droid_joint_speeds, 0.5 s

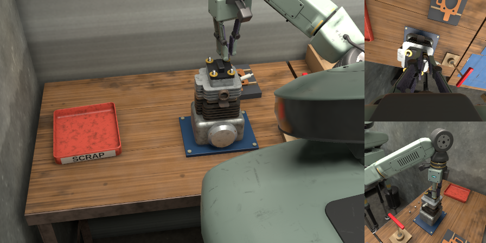R joints 48 114 -68 76 -70 116 -149, 743 -51 249, 0 -1 -100, 10 -99 1, 13. Torso joints 606. Base. Camera -133 288 846, 73 -19 -66, -26 -97 -2

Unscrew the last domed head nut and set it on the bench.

[0.02, 0.04, -0.04, 0.00, 0.06, -0.04, 0.52, 0.77, 0.000, 0.000, 0.000, 0.000]
